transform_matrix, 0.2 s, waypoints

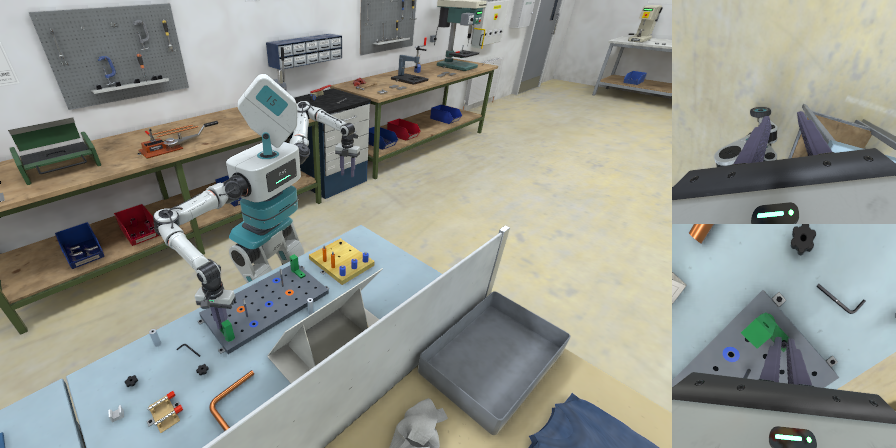R 344 -612 48, 0 0 -100, -91 -42 0, 11. L 201 470 183, 0 0 -100, 98 17 0, 50. Base. Camera 1253 -1160 1147, -47 68 -56, 83 56 -2
right matrix: 0.419 -0.908 -0.001 0.344 -0.908 -0.419 -0.003 -0.612 0.003 0.002 -1.000 0.048; gripper: 0.011
left matrix: -0.173 0.985 0.002 0.201 0.985 0.173 -0.001 0.470 -0.001 0.002 -1.000 0.183; gripper: 0.050
base: 0.000 0.000 0.000

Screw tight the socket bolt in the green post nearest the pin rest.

right matrix: 0.411 -0.912 -0.001 0.344 -0.912 -0.411 -0.002 -0.612 0.001 0.002 -1.000 0.048; gripper: 0.000
left matrix: -0.173 0.985 0.002 0.201 0.985 0.173 -0.001 0.470 -0.001 0.001 -1.000 0.183
